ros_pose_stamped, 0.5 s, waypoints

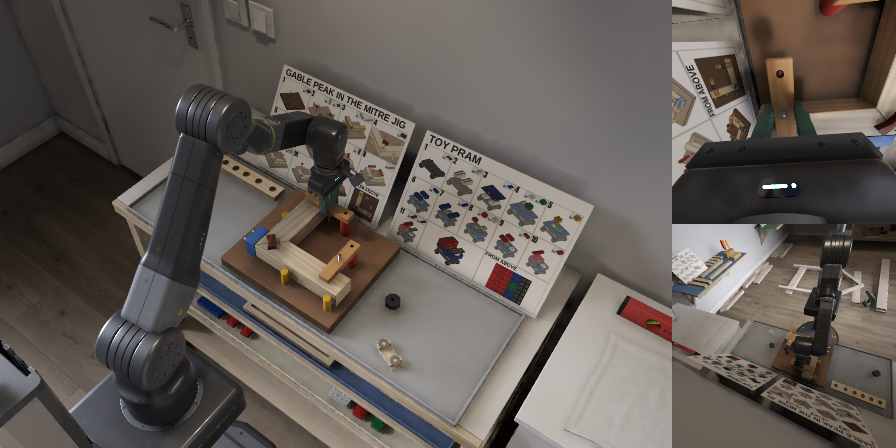R 651 17 111, 0 0 -100, -100 1 0, 29. Base. Camera -173 -611 1226, 53 39 -75, 59 -80 0
pose: {position: {x: 0.6506, y: 0.0168, z: 0.1107}, orientation: {x: 0.705, y: -0.709, z: 0.000, w: 0.000}}
gripper: {position: 0.0289}
base: {forward: 0.0000, left: 0.0000, turn_left: 0.000}

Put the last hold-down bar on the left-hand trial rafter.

pose: {position: {x: 0.6502, y: 0.0171, z: 0.1076}, orientation: {x: 0.705, y: -0.709, z: 0.001, w: 0.000}}
gripper: {position: 0.0399}
base: {forward: 0.0000, left: -0.0001, turn_left: 0.000}
